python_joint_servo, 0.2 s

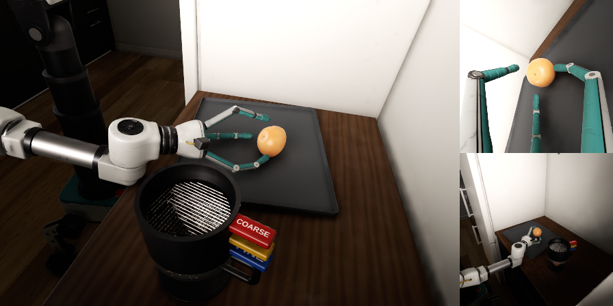R joints -12 20 4 90 -71 27 -94, 593 -249 49, 90 41 -18, -16 -7 -98, 87, tips 0 -50 199, 43 25 199, -43 25 200. Torso joints 425. Base. Camera 541 -793 440, -2 77 -63, 100 7 5
arm.servo_j([-0.203, 0.342, 0.065, 1.573, -1.244, 0.480, -1.635])
arm.gripper.move(0.087)
arm.move_thumb(0.000, -0.050, 0.199)
arm.move_index(0.043, 0.025, 0.199)
arm.move_middle(-0.043, 0.025, 0.200)
torso.move(0.425)
base.move(0.000, 0.000, 0.000)

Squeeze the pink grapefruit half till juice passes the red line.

arm.servo_j([-0.203, 0.342, 0.066, 1.574, -1.244, 0.480, -1.635])
arm.move_thumb(0.000, -0.049, 0.199)
arm.move_index(0.043, 0.024, 0.199)
arm.move_middle(-0.044, 0.025, 0.199)
